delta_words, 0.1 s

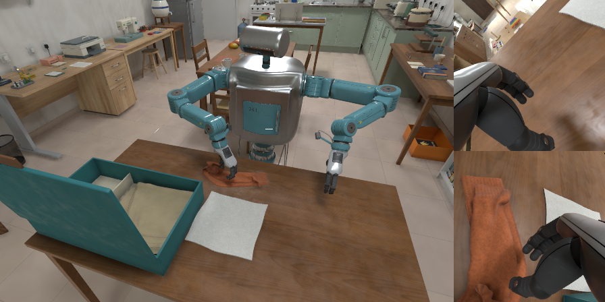R -21 724 817, -19 96 23, 60 30 -74, 39, tips 15 20 124, 21 74 125, 4 74 126. L 378 690 693, 0 100 0, 32 0 95, 64, tips 15 -7 124, 21 -86 125, 4 -86 126. Base. Camera 1592, -1 60 80, 100 2 0

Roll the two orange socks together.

R left 1 up 12 away 3 tipnear 5 tipright 4 open 7t500497500i500503500m500503500 L open 1t500500500i500500500m500500500
